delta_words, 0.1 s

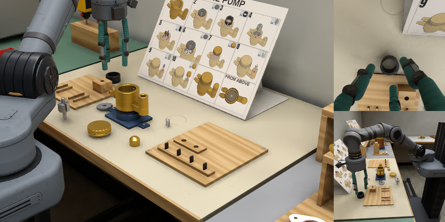R -167 569 1484, 0 100 0, 100 0 -2, 57. Camera 633, 0 44 90, 100 1 0

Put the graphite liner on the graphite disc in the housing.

R down 5 cw 1
